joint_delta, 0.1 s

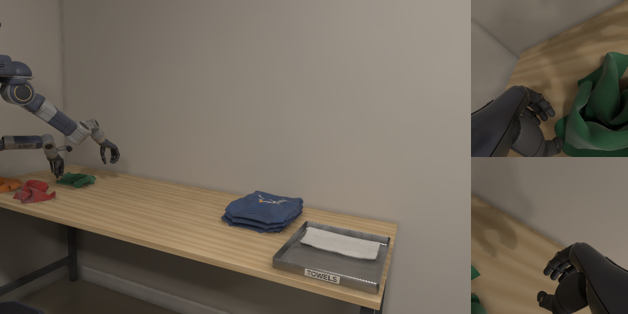R joints 16 55 -65 53 20 -61 52, 675 -141 128, 0 0 -100, 98 -22 0, 27, tips 15 26 124, 21 68 126, 4 68 126, -13 68 121, -28 70 109. L joints -9 22 -21 67 -27 -70 67, 549 104 39, 1 1 -100, -85 -52 -2, 34, tips 15 -22 124, 21 -71 125, 4 -72 125, -13 -70 122, -27 -74 110. Torso joints 721. Base. Camera -1019 -1679 607, 90 40 -19, 42 -91 5

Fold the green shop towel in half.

R499500500499500501500501t499500500i500500500m500500500r500500500l500501500 L509488496499507535470496t500497500i500502500m500502500l500502500
